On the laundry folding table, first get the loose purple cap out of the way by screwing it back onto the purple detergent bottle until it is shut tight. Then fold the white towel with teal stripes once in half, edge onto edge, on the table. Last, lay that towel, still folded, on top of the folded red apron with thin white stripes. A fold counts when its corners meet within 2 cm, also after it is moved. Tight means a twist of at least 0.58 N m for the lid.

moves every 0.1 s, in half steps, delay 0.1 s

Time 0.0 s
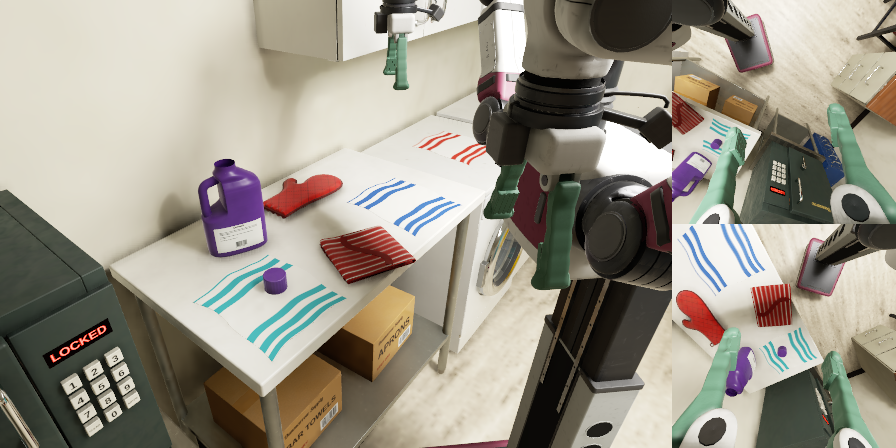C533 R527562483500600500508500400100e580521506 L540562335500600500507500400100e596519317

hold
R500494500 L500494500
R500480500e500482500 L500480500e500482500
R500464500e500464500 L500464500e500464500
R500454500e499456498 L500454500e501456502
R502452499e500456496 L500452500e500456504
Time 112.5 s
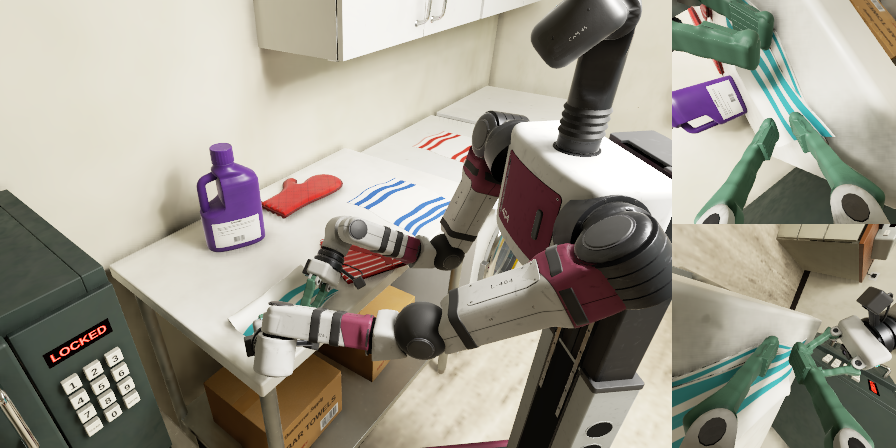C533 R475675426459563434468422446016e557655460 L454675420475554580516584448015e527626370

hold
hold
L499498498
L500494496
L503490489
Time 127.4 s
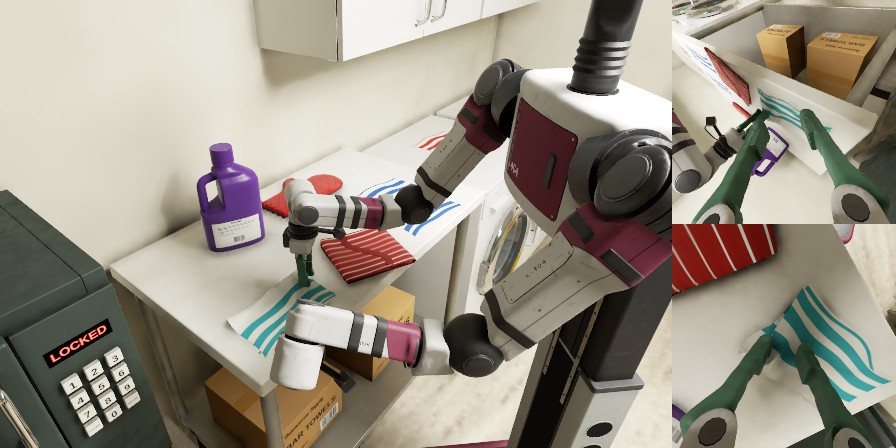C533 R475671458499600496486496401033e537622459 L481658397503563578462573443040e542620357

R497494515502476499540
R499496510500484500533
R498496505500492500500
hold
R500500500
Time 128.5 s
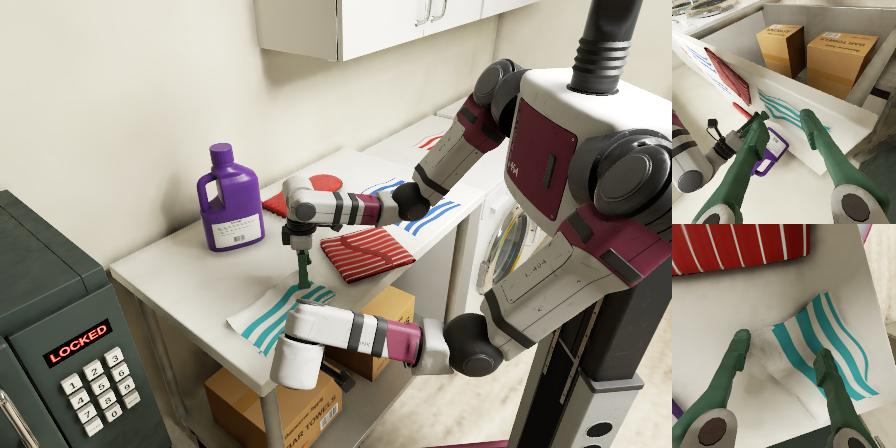C533 R474671461500600497502497400079e535621461 L481658397503563578462573443040e542620357

R500530496
R498528497
R499522498
R500516500
R502510499
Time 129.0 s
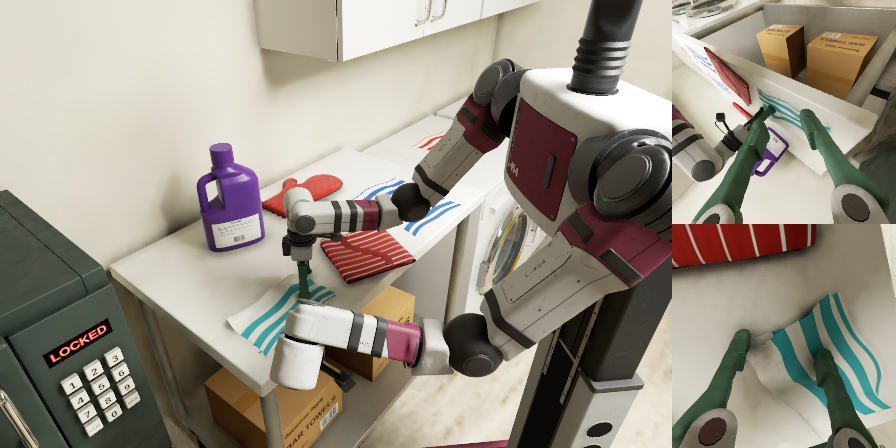C533 R474678460500600497502497400079e535621460 L481658397503563578462573443040e542620357

R502508499500500500492
hold
R502508499497500499491
hold
hold
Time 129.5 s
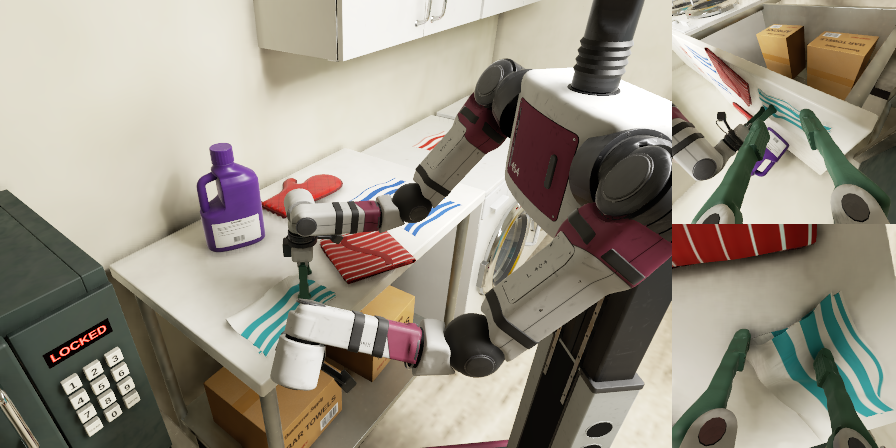C533 R474678460499600498502498400079e536621459 L482658397502562578462573443040e542620357

hold
hold
hold
R501508497496500497492
R502506495
R501506490496500497490
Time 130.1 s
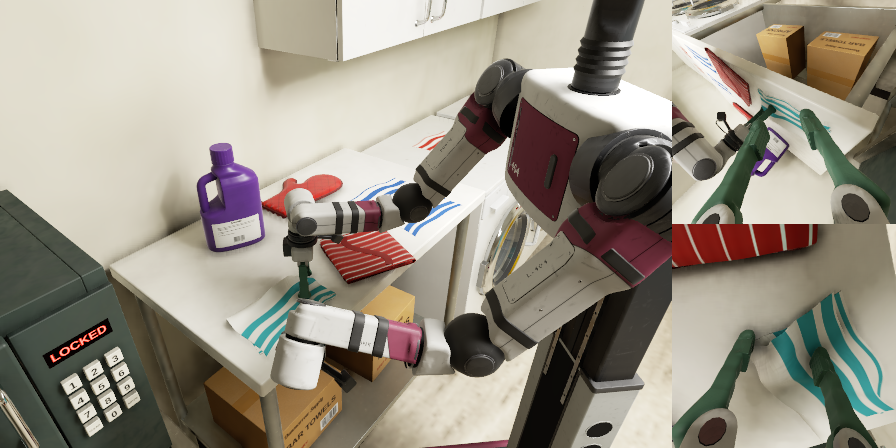C533 R474678460499600498502498400067e536621459 L482658397502562578462573443040e542620357

R501506490
R501506490497500499490
R502506487497500499490
R502504487497500499490
R501504490497500499490
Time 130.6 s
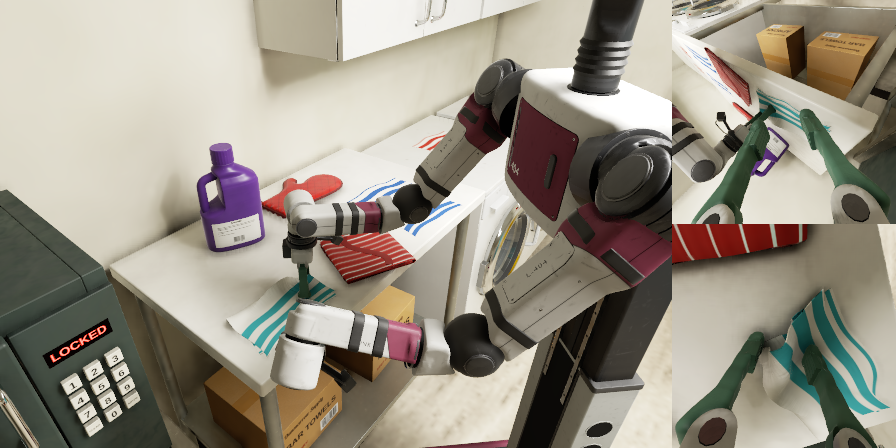C533 R474678458499600498502498400048e536621458 L482658397502563578462573443040e542620357

R501504490497500499490
R500504488499500498490
R500504488499500498490
R500504488
R501502490497500499490
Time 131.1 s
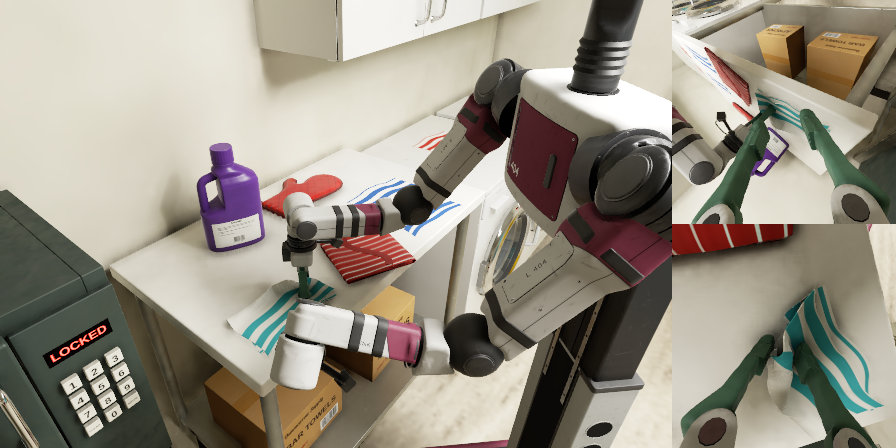C533 R474678455499600497502497400024e536621456 L482658397502563578462573443040e542620357

R501502490
R501504490500500500490
R500502491500500500493
R501502490500500500495
R501504490
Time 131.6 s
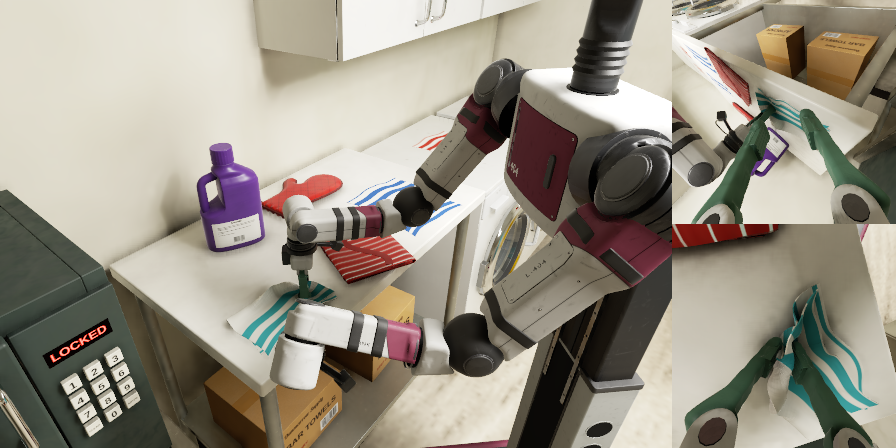C533 R474678453499600496502496400005e536621455 L481658397503563578462573443040e542620357

R501504493
R500504496
R501504497499500498490
hold
hold
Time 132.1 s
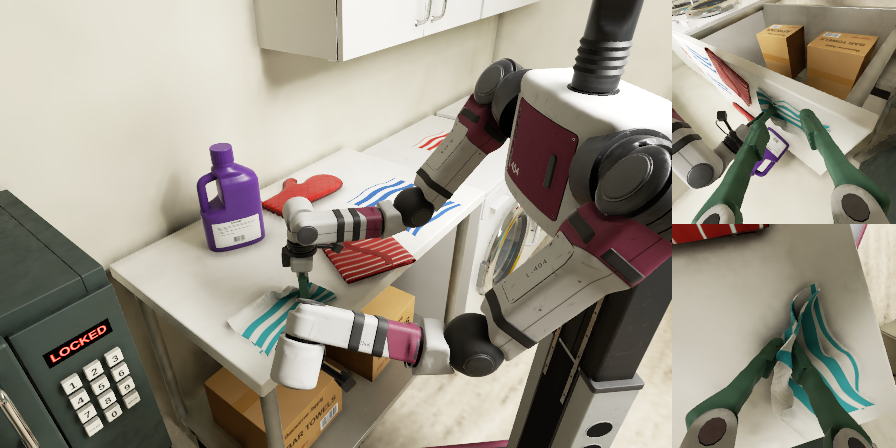C533 R475678451500600496502496400004e536620454 L482658397502563578462573443040e542620357

hold
R500498500
R500490500
R501478502498500501500
R502468503496502500500
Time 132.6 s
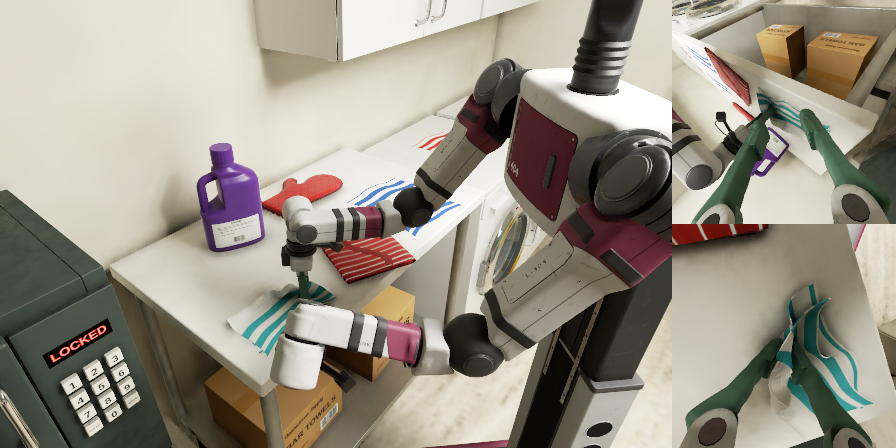C533 R474677451500600496502496400004e536621454 L481658397503563578462573443040e542620357

R503462505495502498500
R503458505493502499500
R503466505493502499500
R502478503495500498500
R501488502497500499500
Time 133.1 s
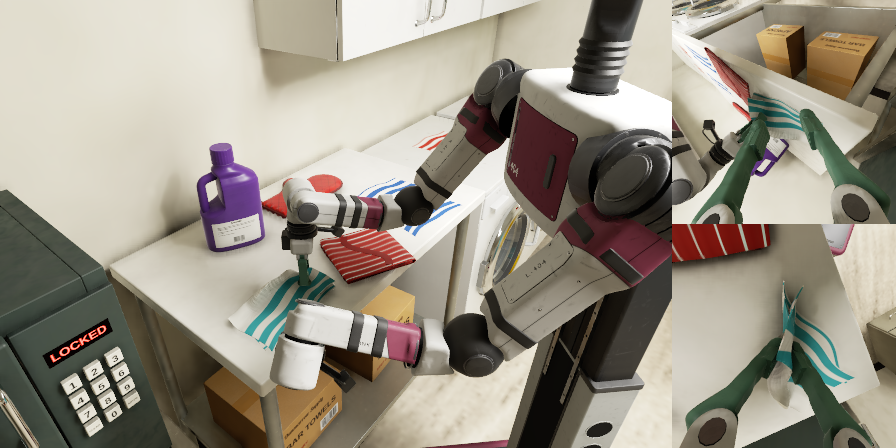C533 R475668452499600491501491400004e536621457 L481658397503562578462573443040e542620357

hold
hold
hold
hold
R501496502498500501500
R502492503496500500500
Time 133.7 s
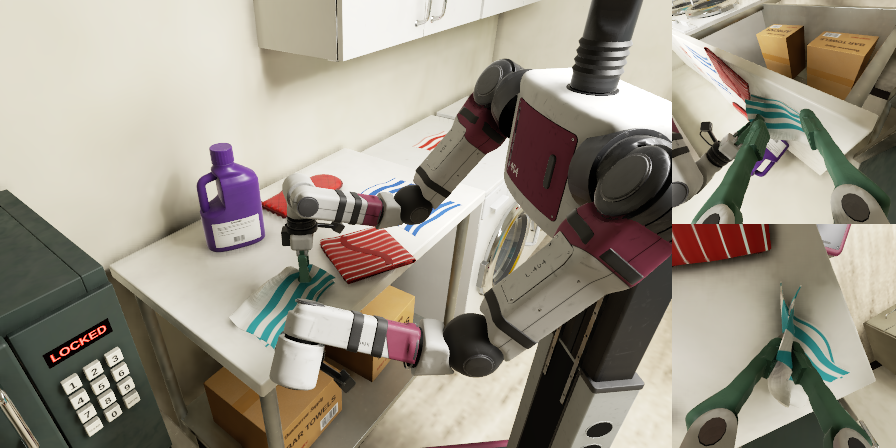C533 R475666452500599489500489401004e536621458 L481658397503563578462573443040e542620357

R504484507493500499500
R507478512493500499500
R510476517491502500500
R512476521488502500500
R517482527488502500500
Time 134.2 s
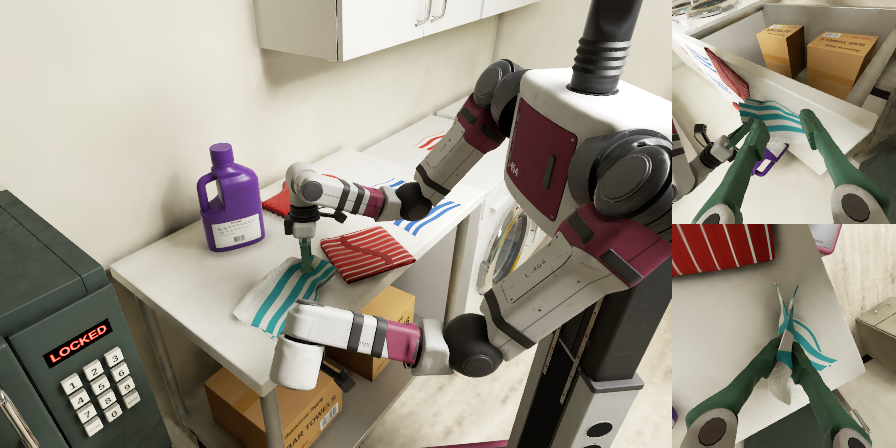C533 R477661455499598482500482402003e537622463 L481658397503562578462573443040e542620357

R522488536490504499500
R528494542493506499500
R533496546493506499500
R535496547496506500500
R538498547497506499500
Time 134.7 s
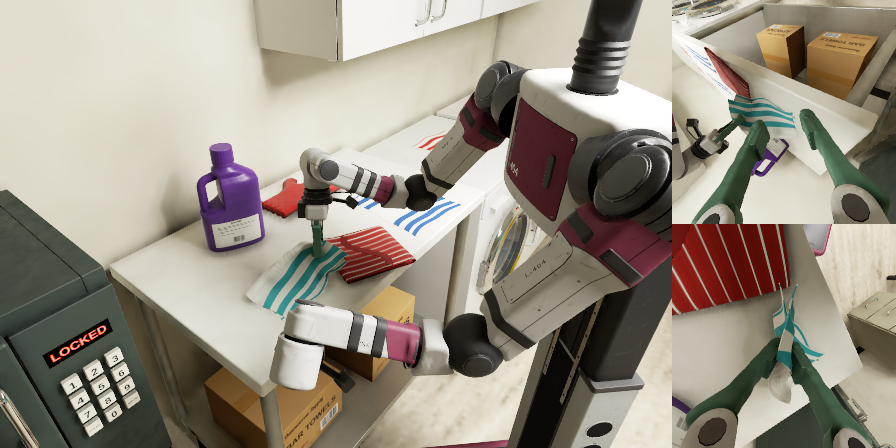C533 R484658466498597475495475403003e543624477 L481658397503562578462573443040e542620357

R540498546497506499500
R542498545500508500500
R543498544502508499500
R547498542502506499500
R549498541503506498500
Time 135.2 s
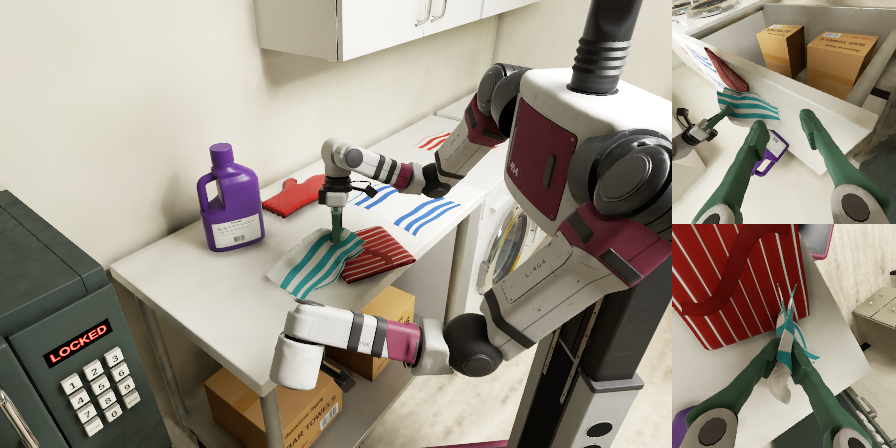C533 R496658479496597475488475404003e555625492 L481658397503562578462573443040e542620357

R550500541506508499500
R549500539506508499500
R550502536506506499500
R550504536508506498500
R551504533508508498500
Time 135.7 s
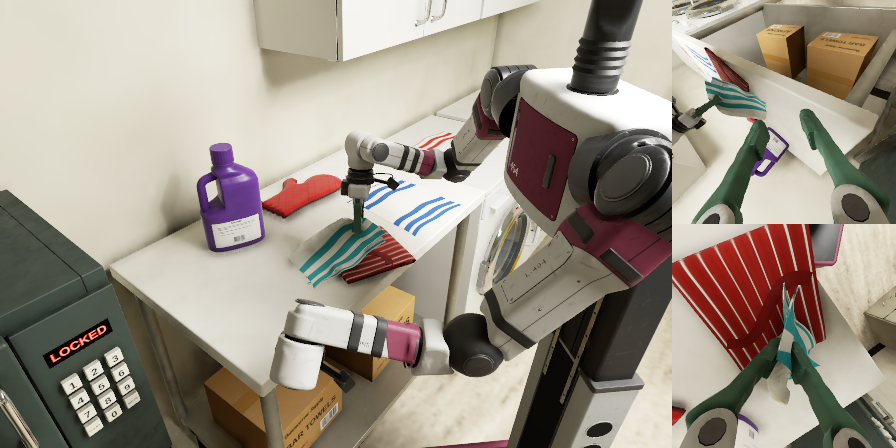C533 R510658490496598481482481404003e570621506 L481658397503562578462573443040e542620357

R549506530508506498500
R545510527510504497500
R542514525511504496500
R538516522511502496500
R531520519510502497500
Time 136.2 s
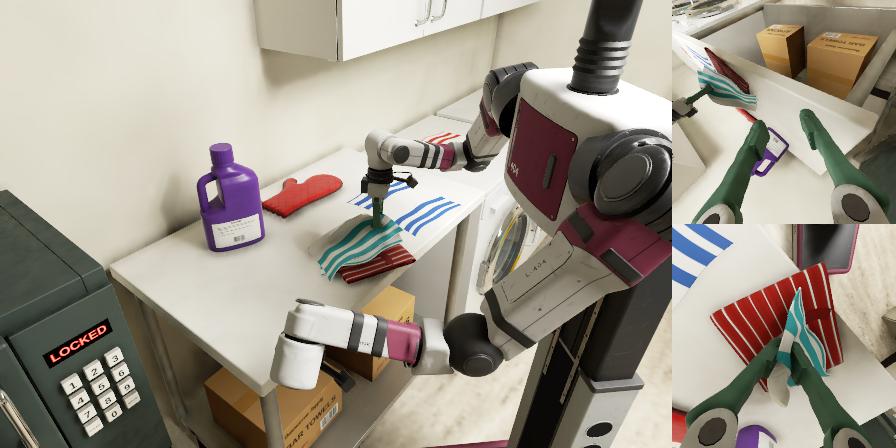C533 R522661497497599490477490403003e583617511 L481658397503563578462573443040e542620357

R524524514508502498500
R517524509508502498500
R510522506506500499500
R506516503504500500500
R503510501504500500500
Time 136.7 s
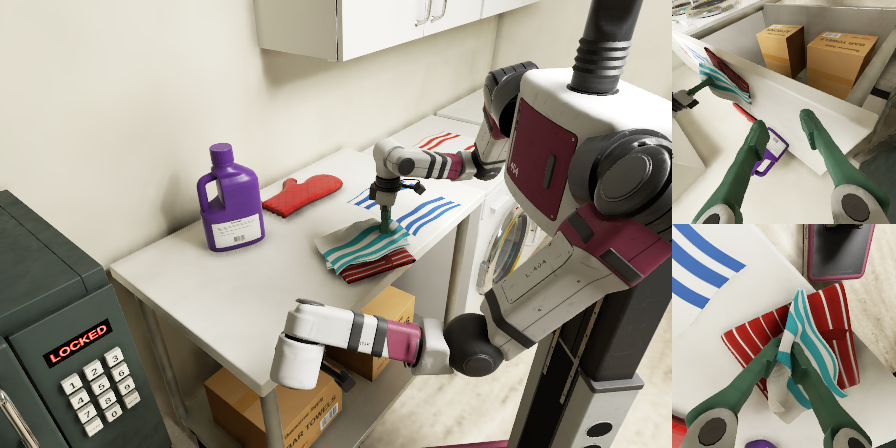C533 R527667501499600497476497403003e589620506 L481658397503563578462573443040e542620357

hold
R500502500
hold
hold
hold
R502504499
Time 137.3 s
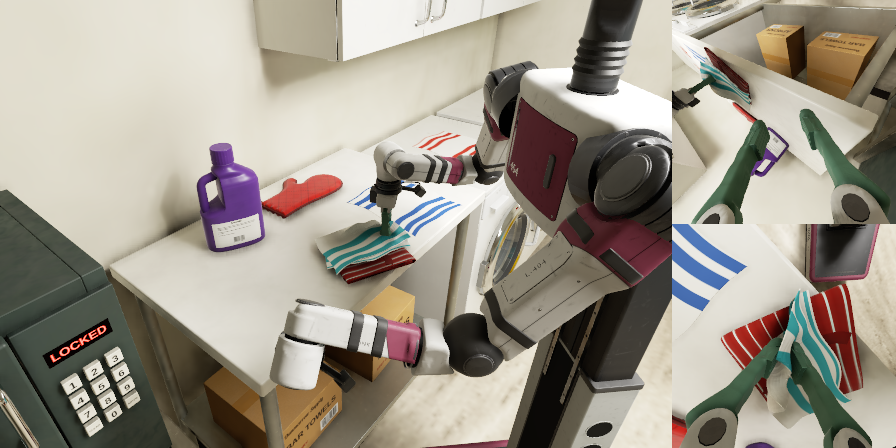C533 R527668501499600498476498403003e589622504 L481658397503563578462573443040e542620357

R503508496502500499500
R503514496503500498500
R503518496504500500500
R504516495504500500500
R504512495503500498526
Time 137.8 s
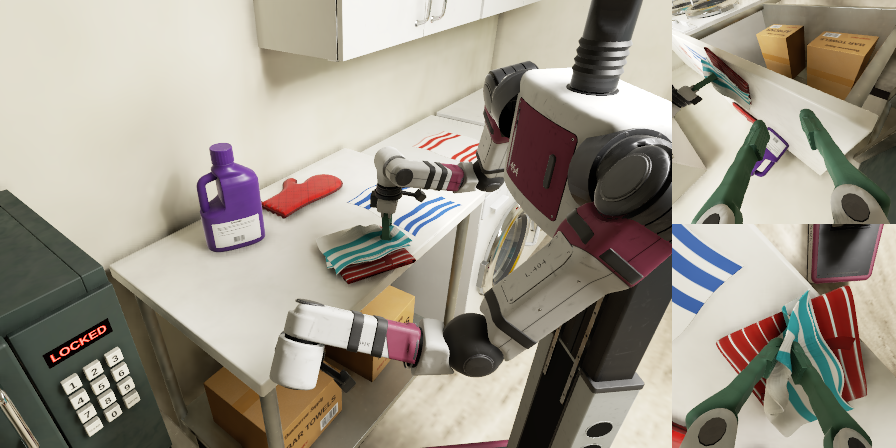C533 R528671500500600500476500403003e589625500 L481658397503563578462573443040e542620357

hold
hold
hold
hold
hold
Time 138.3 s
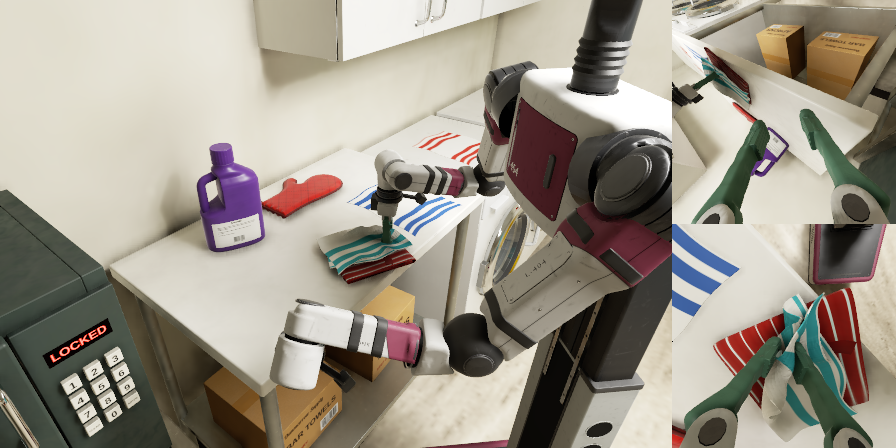C533 R528672499500600502476502403009e589627497 L481658397503563578462573443040e542620357

hold
hold
hold
hold
hold
R501496502498500501510
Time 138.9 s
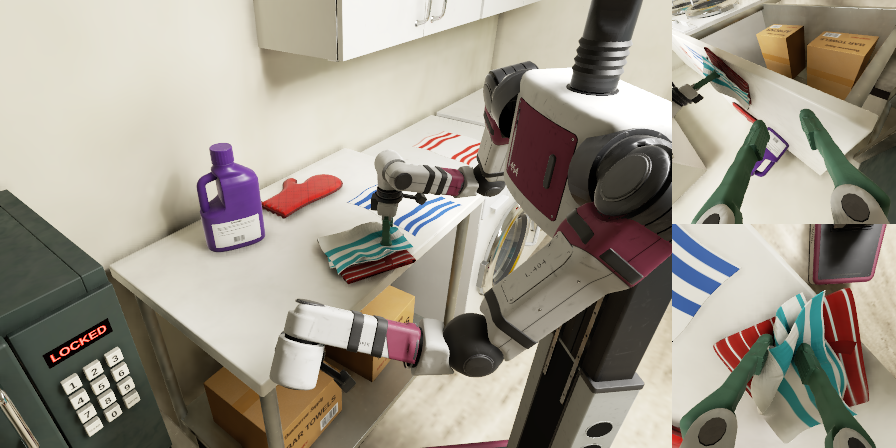C533 R528672499500600502476502403030e589627497 L481658397503563578462573443040e542620357

R502492503497500502500
R499486507495500503500
R500478509492500502500
R501472511493498504500
R502466512492496507500
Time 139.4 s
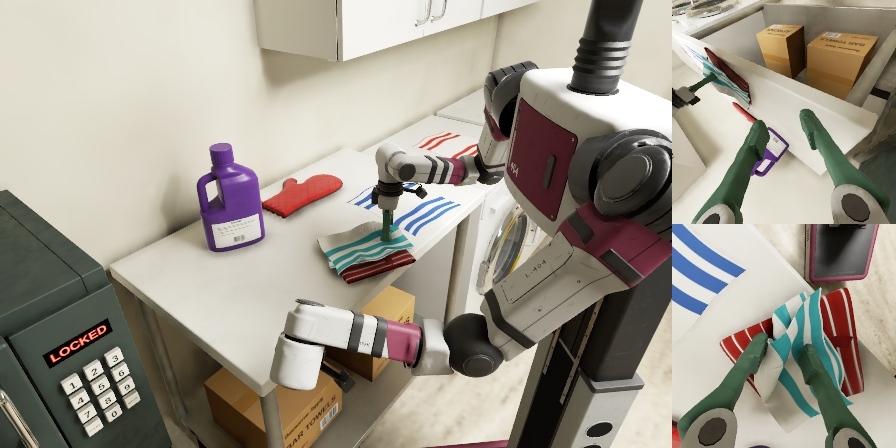C533 R529669501499600498476498403040e590622504 L481658397503562578462573443040e542620357

R504458511492494509500
R503452510491490512500
R502454503493476513500
R501460497496460514500
R500468491498444513500
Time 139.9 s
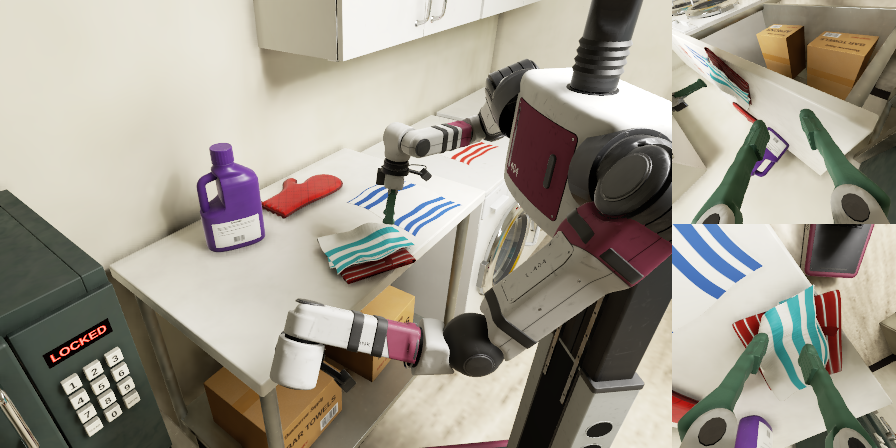C533 R529657503489599490492489401040e595601523 L482658397503562578462573443040e542620357

R497474486500430512500
R495480482501424513500
R495486482501424513500
R492492482502424512500
R488498479501424511500
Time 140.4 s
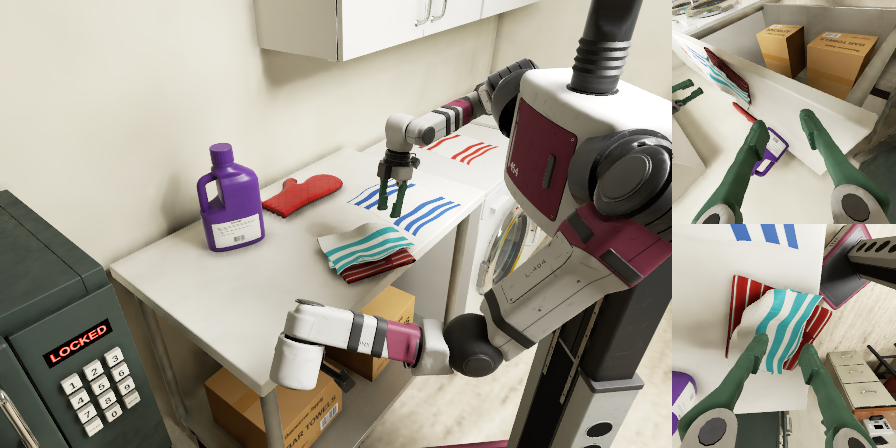C533 R529651500487598483550491414040e593586531 L481658397503562578462573443040e542620357

R487502477501428511500
R488502479503432510500
R492502486501448506500
R495500491500468504500
R500500496501484502500
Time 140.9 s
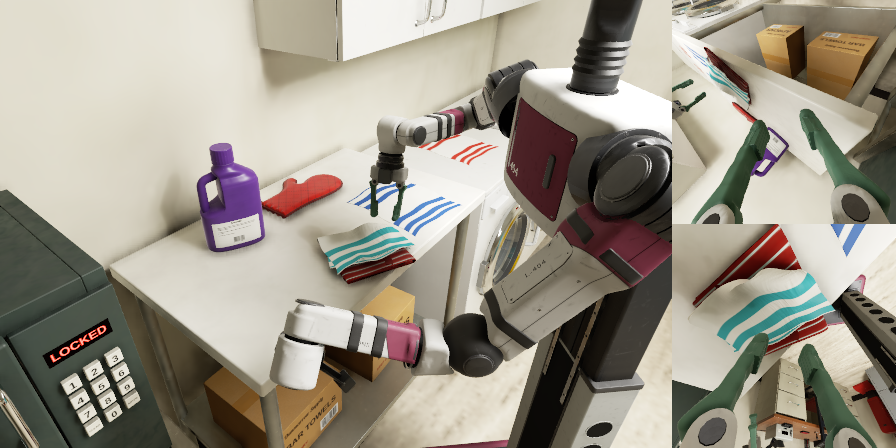C533 R525651494491597477593500464040e589595528 L481658397503563578462573443040e542620357

hold
R500500500
hold
hold
R495504496500504500500
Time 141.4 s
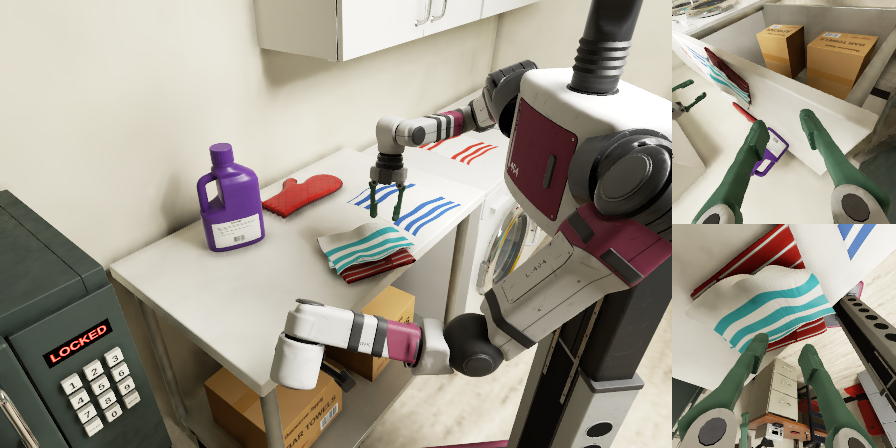C533 R525651494492597477595500468040e589596527 L481658397503563578462573443040e542620357

R488510491501508502500
R477518483503512501500
R468526476504516500500
R463532470506520499500
R461534467506522499500
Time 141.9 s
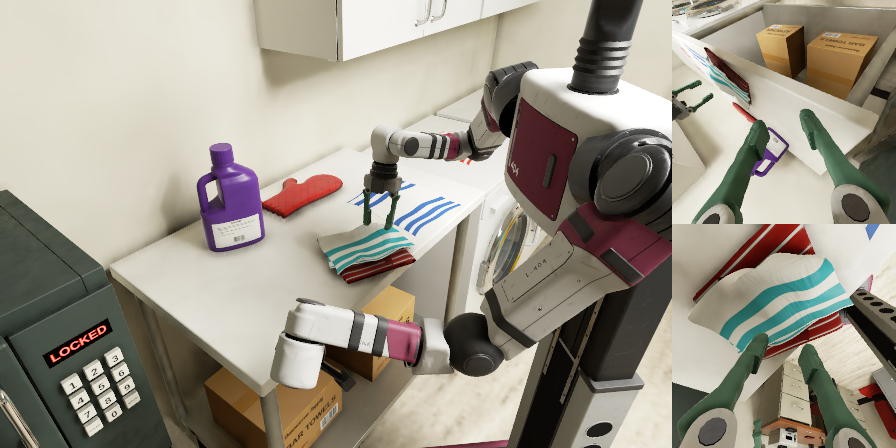C533 R521655491490597479591501460040e586612516 L482658397502563578462573443040e542620357

R464532470506522499500
R470532475506518499500
R477532483506512499500
R484530488506510499500
R489526492506506499500
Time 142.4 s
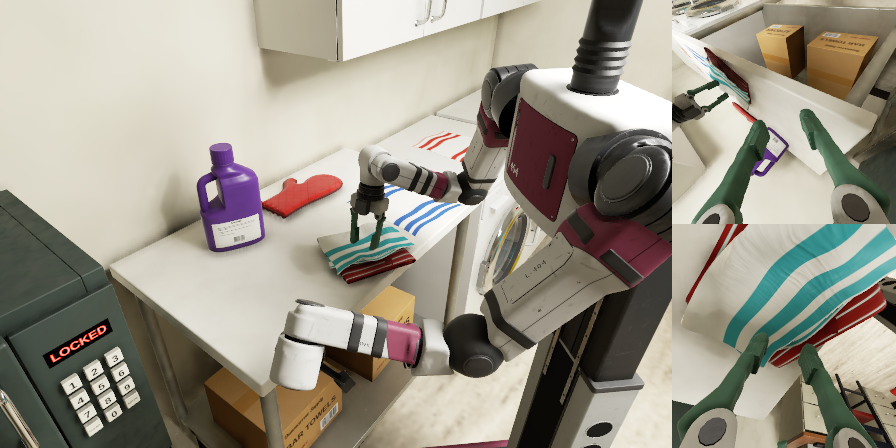C533 R512664483488598486583502444040e577630491 L481658397502563578462573443040e542620357

R493524495504504500500
R494518497504502500500
R496510497
R499504498
R500502500500502500500
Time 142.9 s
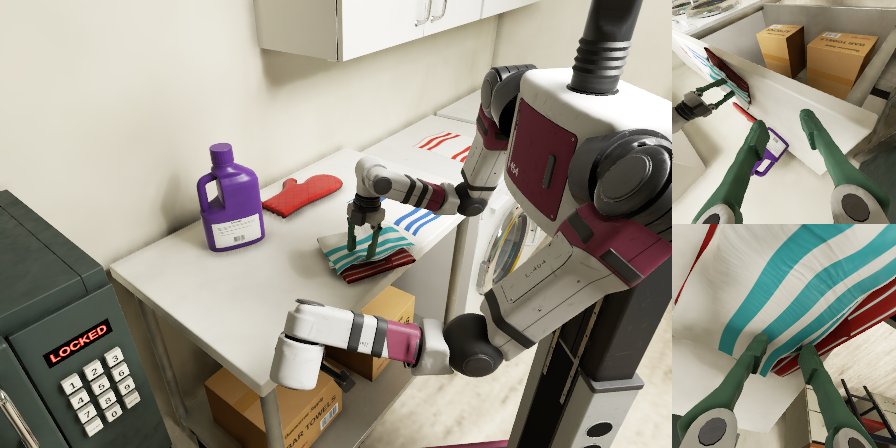C533 R509670482489599490581503442040e575632483 L481658397503563578462573443040e542620357

hold
hold
R501504497
R502510495
R503512496
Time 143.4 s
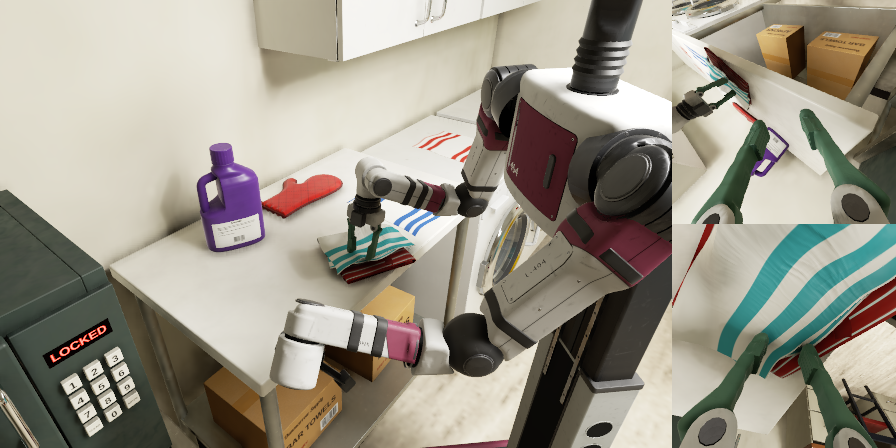C533 R509671481489599490581503441040e575633482 L481658397503563578462573443040e542620357

R502510499
R500506500
R500506500
hold
hold
R500506500499500498500
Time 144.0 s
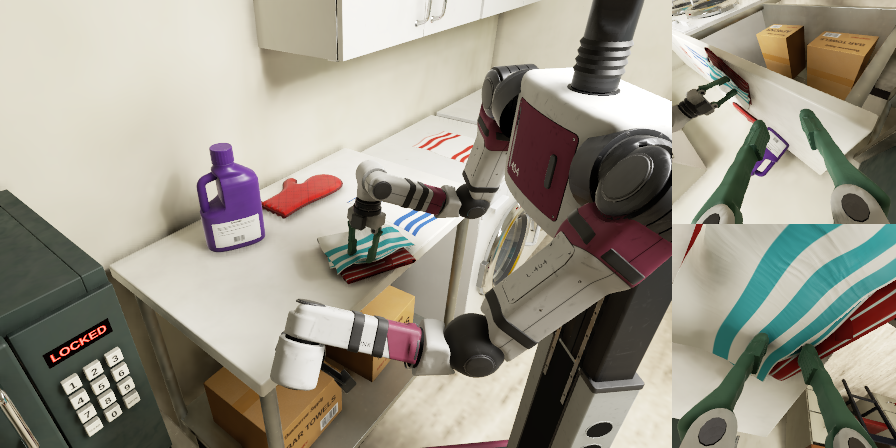C533 R510672481489599490581503441039e575633481 L482658397502562578462573443040e542620357

R500506500498500497507
hold
R500506500499500498513
R499506503
R497506504500504500500
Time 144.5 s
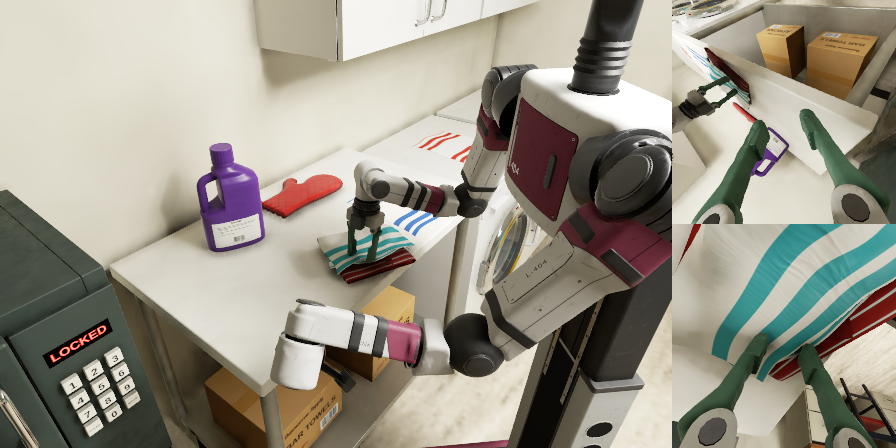C533 R510673481491599489581501441040e574633482 L482658397502562578462573443040e542620357

R496506505500506500500
R497506504
R497506504
R497506504500502500500
hold
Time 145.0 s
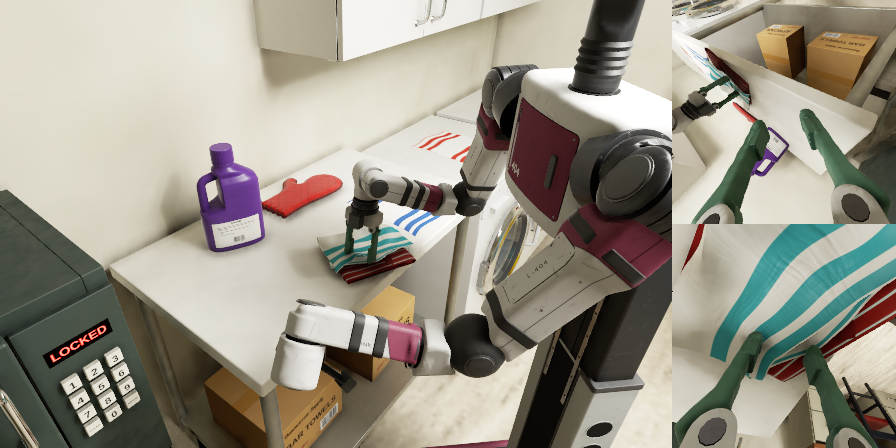C533 R509673482491599489579501439052e573632483 L482658397502562578462573443040e542620357

hold
R498502501500500500500
hold
hold
hold
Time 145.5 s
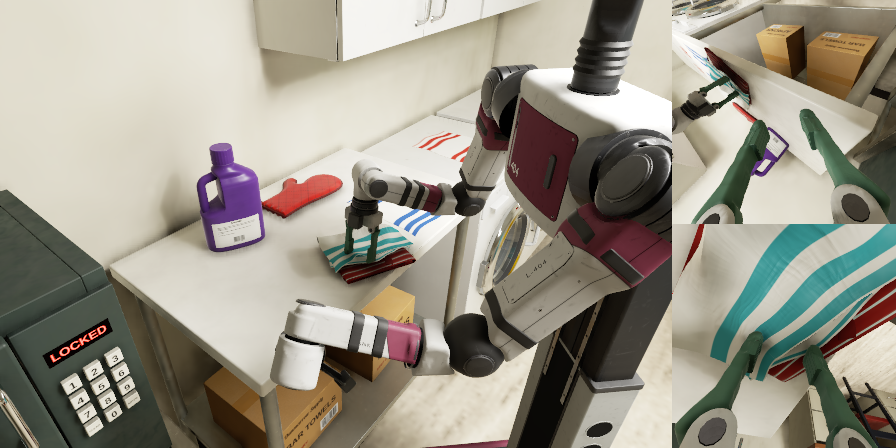C533 R509673482491599489579500439052e573632483 L482658397502562578462573443040e542620357

R500500500
hold
hold
hold
R499504503500500500505
R499506503500502500510
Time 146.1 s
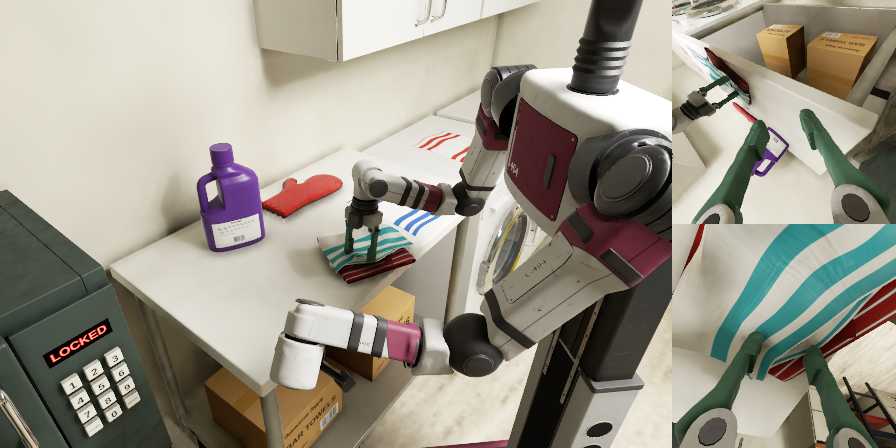C533 R509673482491599489579501439052e573632483 L481658397503562578462573443040e542620357

R497506504
R496506505498502501515
R495508507498504501500
R497508506
R499508503
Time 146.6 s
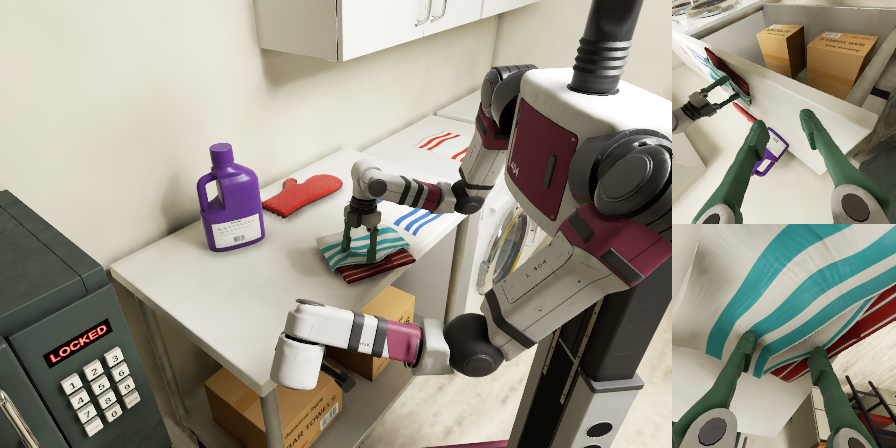C533 R507673483490599489578501437067e573632484 L481658397503563578462573443040e542620357

R499508503502502499500
hold
R499508503500502500500
hold
hold
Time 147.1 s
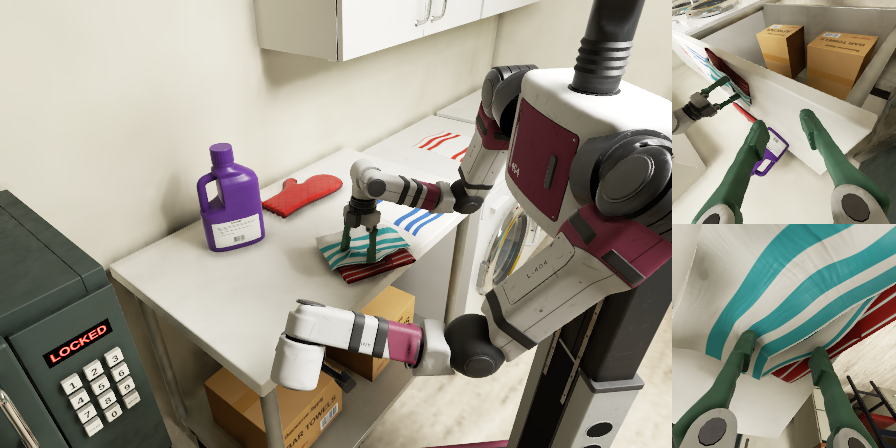C533 R507673483491599489577500436067e572632485 L482658397502562578462573443040e542620357

R499502503
R499494503498500501500
R500480504495500503500
R503466505494500506500
R511460508494502506500
R520460512491504505500
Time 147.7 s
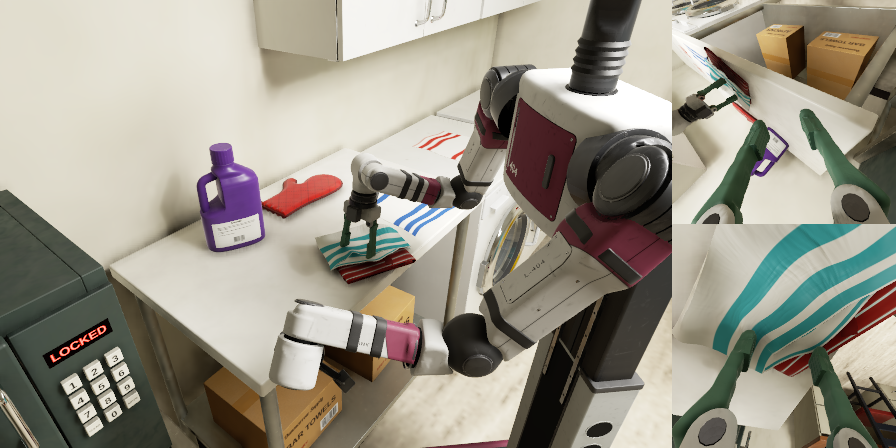C533 R507669484488598487577500436067e574630489 L481658397503563578462573443040e542620357

R530458517488506507500
R541458523485506506500
R548464528485506506500
R554472531483508507500
R558482534484510509500
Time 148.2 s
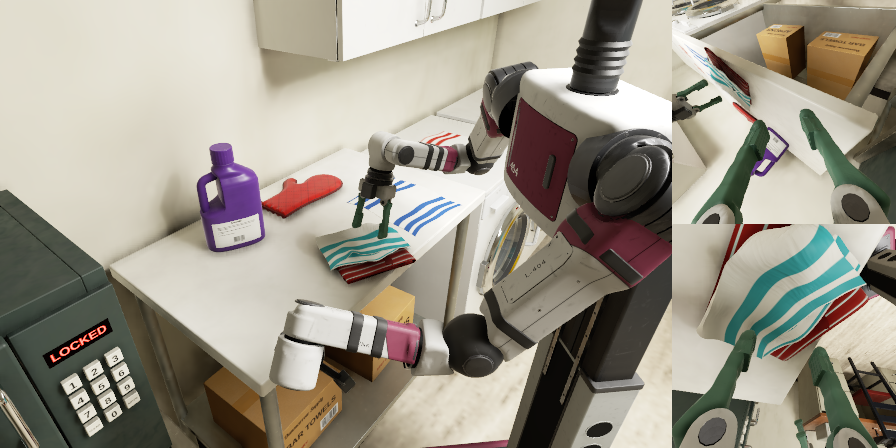C533 R515658489483596479574499433067e587615513 L481658397503562578462573443040e542620357

R559490536484510509500
R559494536484510509500
R553496532486508508500
R537496525490506506500
R521498518493504504500
